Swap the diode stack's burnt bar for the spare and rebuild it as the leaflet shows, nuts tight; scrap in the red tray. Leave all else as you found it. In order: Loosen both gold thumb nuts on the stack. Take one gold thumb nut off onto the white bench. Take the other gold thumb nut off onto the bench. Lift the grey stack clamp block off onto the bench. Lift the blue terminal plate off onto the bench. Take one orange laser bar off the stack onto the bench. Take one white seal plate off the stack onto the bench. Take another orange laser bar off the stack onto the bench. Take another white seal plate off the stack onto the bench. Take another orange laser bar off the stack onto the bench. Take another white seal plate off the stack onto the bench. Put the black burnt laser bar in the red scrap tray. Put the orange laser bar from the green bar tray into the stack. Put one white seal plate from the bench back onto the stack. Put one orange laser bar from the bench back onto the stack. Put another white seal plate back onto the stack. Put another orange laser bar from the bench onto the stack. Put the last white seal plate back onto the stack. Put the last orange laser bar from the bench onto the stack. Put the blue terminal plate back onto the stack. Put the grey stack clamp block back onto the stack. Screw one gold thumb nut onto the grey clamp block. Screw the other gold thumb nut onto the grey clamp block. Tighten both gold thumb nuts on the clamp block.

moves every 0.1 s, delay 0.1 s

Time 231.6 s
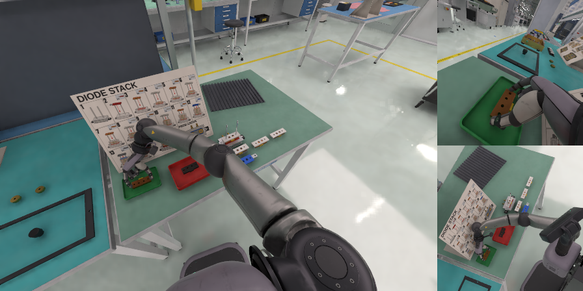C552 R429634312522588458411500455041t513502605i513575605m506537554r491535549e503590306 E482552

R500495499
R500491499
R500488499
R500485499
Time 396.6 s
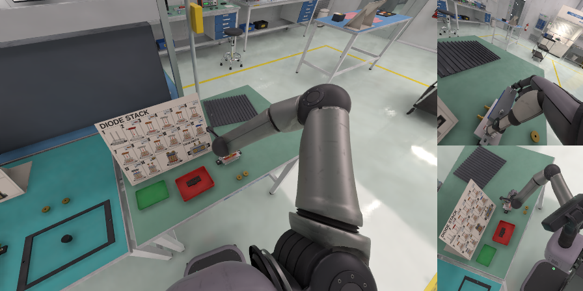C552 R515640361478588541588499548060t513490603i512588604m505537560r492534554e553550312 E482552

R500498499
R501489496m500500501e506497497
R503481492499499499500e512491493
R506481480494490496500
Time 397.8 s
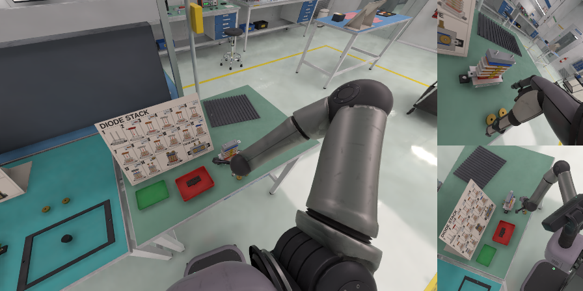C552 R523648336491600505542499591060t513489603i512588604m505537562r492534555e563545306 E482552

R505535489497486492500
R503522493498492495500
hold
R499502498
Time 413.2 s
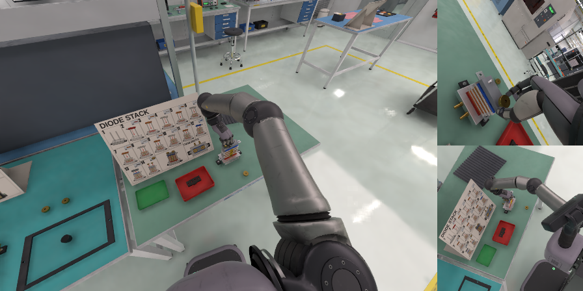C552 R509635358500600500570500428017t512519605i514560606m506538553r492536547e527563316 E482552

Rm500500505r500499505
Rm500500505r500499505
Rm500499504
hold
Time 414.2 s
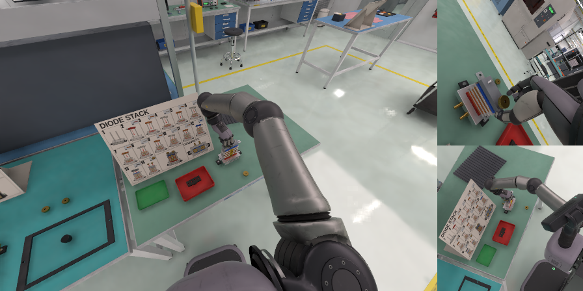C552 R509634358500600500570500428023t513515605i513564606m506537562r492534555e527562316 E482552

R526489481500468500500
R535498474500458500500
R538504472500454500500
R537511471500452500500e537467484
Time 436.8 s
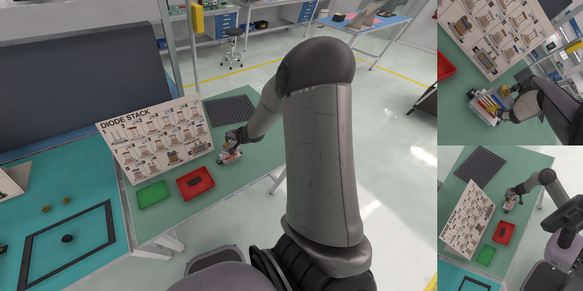C552 R516636355500600500450500587024t514517605i513571606m505536562r492534555e537528301 E482552

R524500534
R515500524i498492499
R507497513i499498500
hold
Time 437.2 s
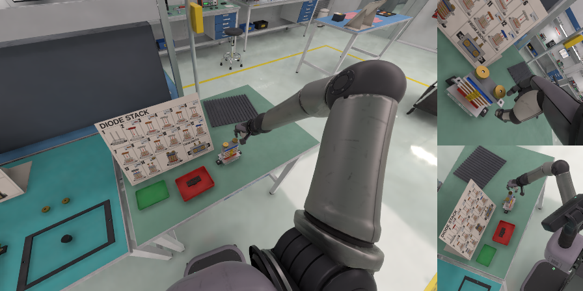C552 R526637366499600500451500587020t513516605i513562605m505536562r492534555e559537303 E482552

hold
Ri500501500
R498500500
R489500504
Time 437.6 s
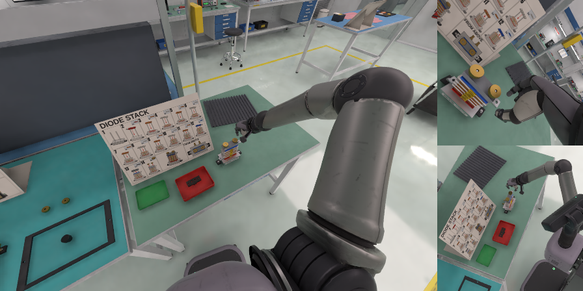C552 R527636368500600500451500587021t513516605i512562605m505536562r492534555e562538303 E482552

R476499506
R461499500
R452499490
R449499477
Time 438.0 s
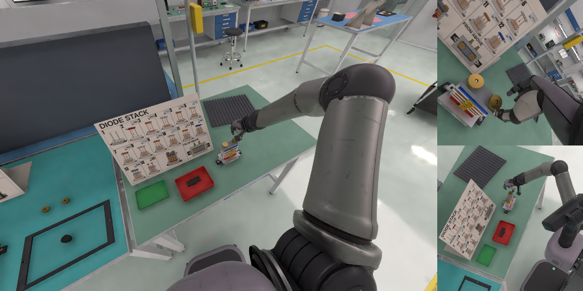C552 R520637369500600500451500587022t510515605i513563605m505536562r492534555e553537305 E482552

R448498469t514508501
R463498466t509511500
R481499466
R502498473t511512500
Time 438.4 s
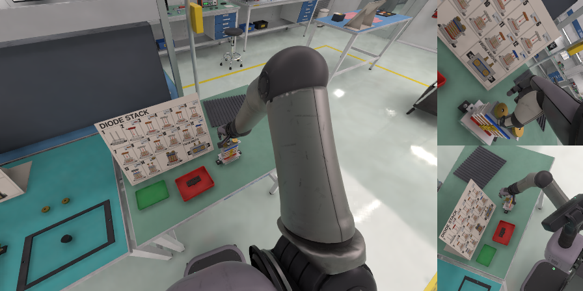C552 R505637360500600500450500587030t505507604i513563605m505536562r492534555e525530302 E482552

R521499481t501503500
R537500495t499500500
R546500507t498498500
R550500520i499498500
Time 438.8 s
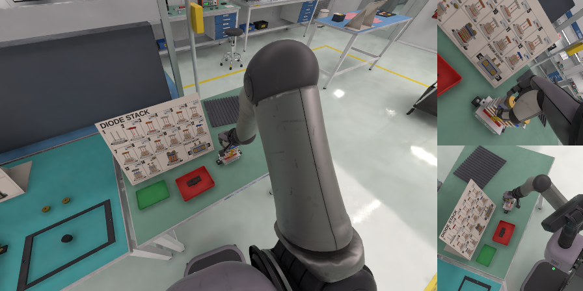C552 R509636353499600500451499587020t514518604i513564605m505536562r492534555e523528299 E482552

R549501528t499499500i499489500e560510512
R534499532e553515511
R522499534e534516510
R503500528i498491499e506513509
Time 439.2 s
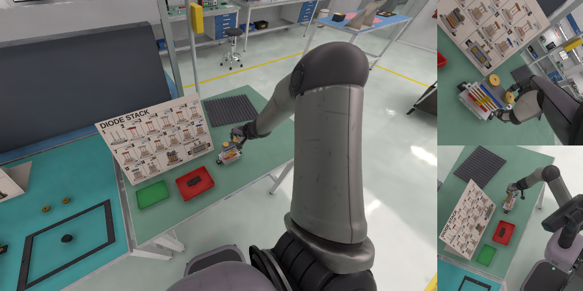C552 R524636362499600500450500587024t513516604i515569606m505536562r492534555e542530303 E482552

R481499519i499498499
R462498505
R451498491i500501500
R449498478
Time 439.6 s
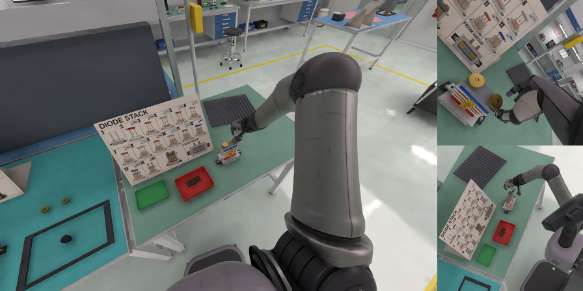C552 R520637369500600500451500587022t510514604i513561605m505536562r492534555e541534305 E482552

R449498469t513509501
R463499466t509512500
R480499465t508506500
R500498472t512511500
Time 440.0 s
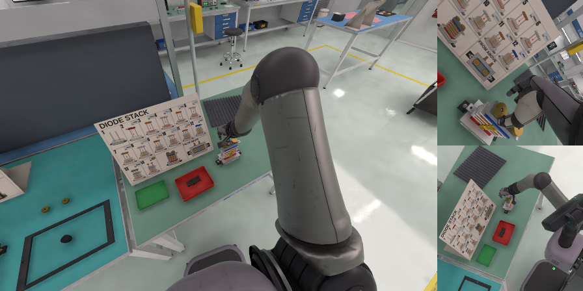C552 R505637360500600500450500587029t504508604i513562605m505536562r492534555e522531301 E482552

R521499481t502503500e495494493
R538500495t499500500e516497503
R546500507t498499500e533500511
R550500520t498499500i499499500
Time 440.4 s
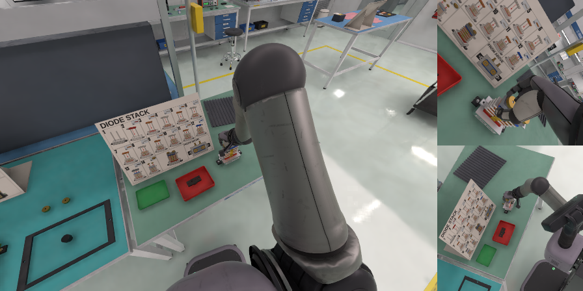C552 R509636353499600500450499587020t514517604i514564606m505536562r492534555e519528298 E482552

R551501528i499489499
R535499533i499495499
R522499534i499497499
R502500527i498491499
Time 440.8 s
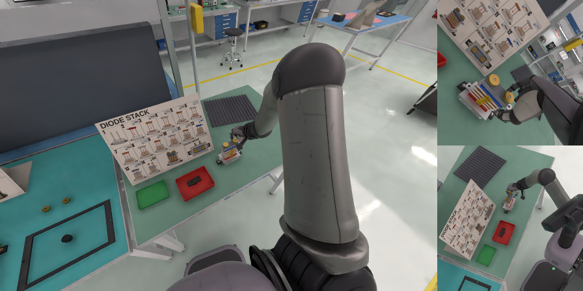C552 R524636362499600500450500587024t513516604i515570606m505536562r492534555e535531303 E482552

R481499518i499498500
R462498504
R451498491i500501500
R449499478
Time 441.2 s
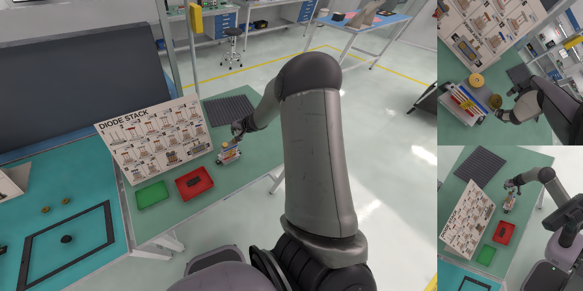C552 R520637369500600500451500587022t510515604i512562605m505536562r492534555e534534305 E482552

R449498468t514507501i500501500
R460498465t514514501
R480499465t508506500
R500498473t512511500
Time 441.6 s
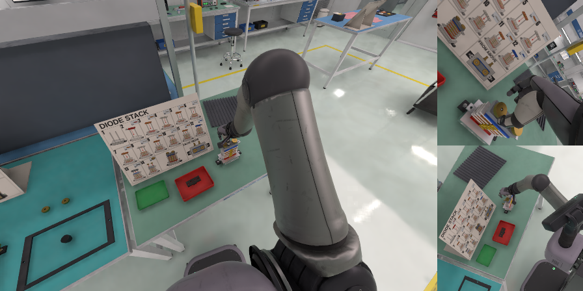C552 R505637360500600500451500587029t504508604i513563605m505536562r492534555e519531300 E482552

R521499481t501502500
R537500495t498499500
R547500507
R550500520
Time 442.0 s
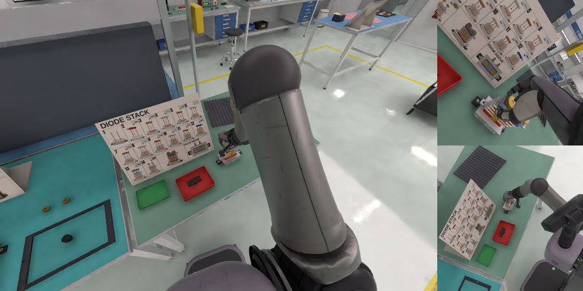C552 R509636353499600500451499587021t514517604i513565605m505536562r492534555e517529298 E482552

R550501528i498489500
R535500533i500494500
R522499535
R503500528i498491499
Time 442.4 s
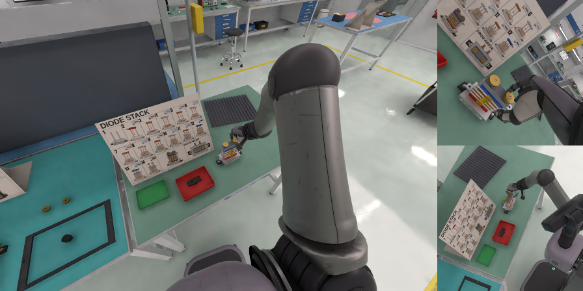C552 R524636362499600500450499586025t513516604i515570606m505536562r492534555e533531303 E482552

R481499518i499498500
R462498504i500501500
R452498491
R449498478e458493487
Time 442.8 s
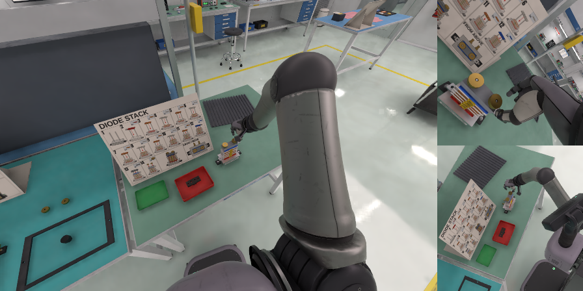C552 R520637369500600500451500587022t511514604i513562605m505536562r492534555e532534305 E482552

R448498468t514507501
R458497464t517515502
R479500465t508507500
R499499472t515511501
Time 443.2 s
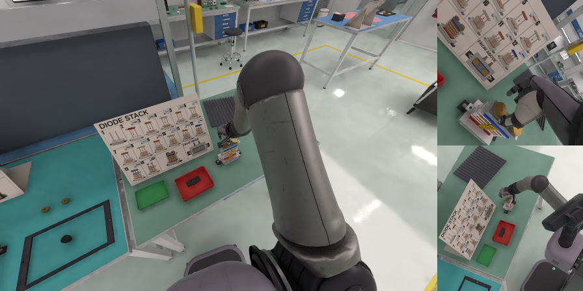C552 R506637360501600500451500587029t502508603i513563605m505536562r492534555e518531300 E482552

R521500481t502503500
R538499495t498499500
R547499507e530499512
R550500520
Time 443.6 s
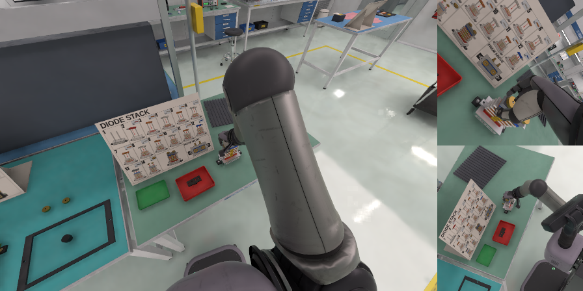C552 R509636353499600500451499587020t515517605i514564605m505536562r492534555e516529297 E482552

R552501529i497490499
R536500533i499493500
R522499535i498497500
R502500527i498491499
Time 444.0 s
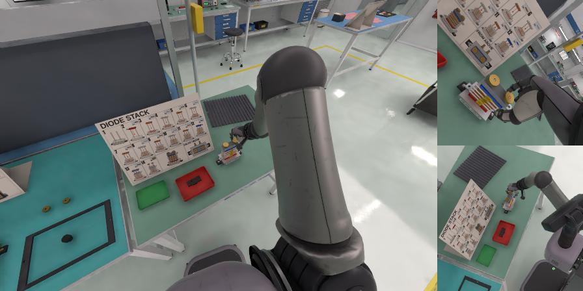C552 R524637362499600500450500587024t513516604i515569606m505536562r492534555e529531303 E482552

R480499518i499498500
R462498504i500501500
R452498491
R450498477i500501500
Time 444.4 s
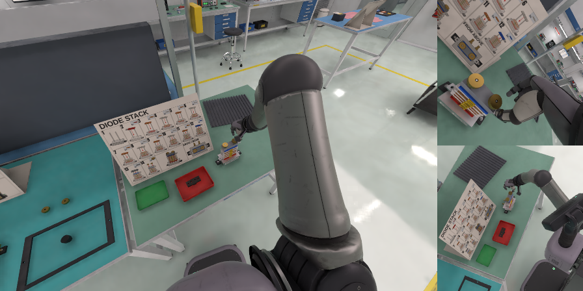C552 R520637369500600500451500587022t510515604i513562605m505536562r492534555e527535305 E482552

R448498467t514506501
R456497463t522515502
R479500465t508507500
R499499472t515511501
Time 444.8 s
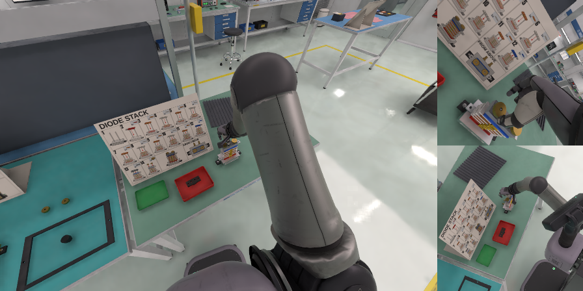C552 R506637360501600500451500587029t502508603i513563605m505536562r492534555e515532300 E482552

R521500481t502503500e496496494
R538500495t498500500
R546499507t497498500
R550499520t497498500
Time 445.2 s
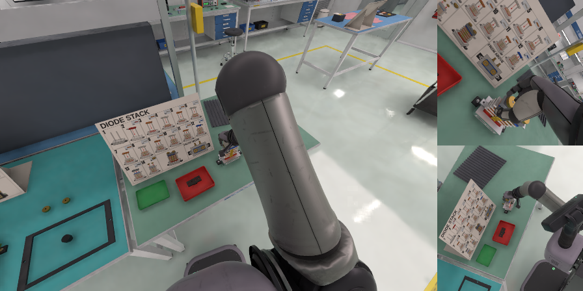C552 R508637353500600500451500587019t516518604i513563605m505536562r492534555e513530297 E482552

R553500530i497491499
R538500533i499493499
R524499534i499497499
R515501524i497491499
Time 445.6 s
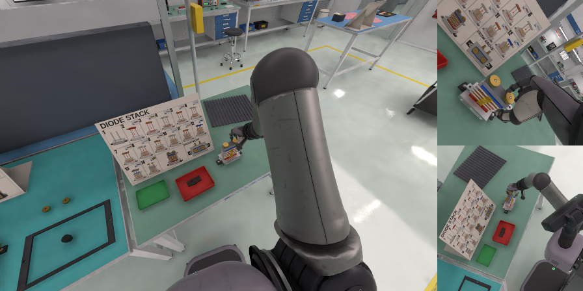C552 R523636362499600500450499586025t513516604i516569606m505536562r492534555e526532303 E482552

Ri499498500
Ri499500500
hold
Ri500501500
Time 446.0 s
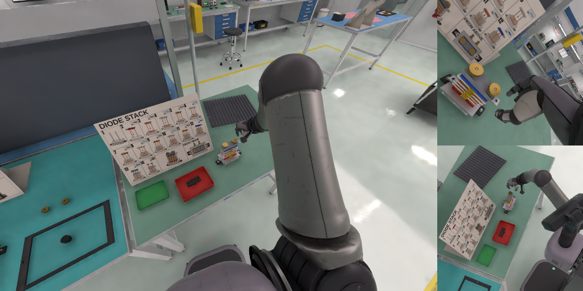C552 R527637367500600500451500587021t513516604i513562605m505536562r492534555e529534305 E482552

R499499500
hold
R499496499
R499492499
